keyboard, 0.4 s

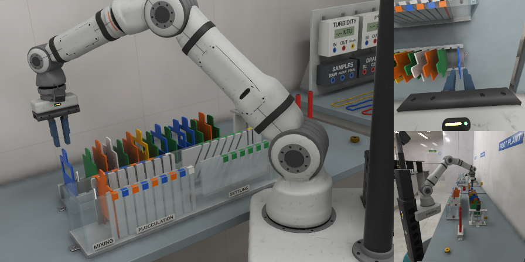R -391 426 1143, 1 100 -1, -83 1 -55, 17. Base. Camera 1422, -2 35 94, 100 7 0

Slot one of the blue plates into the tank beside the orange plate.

> f5
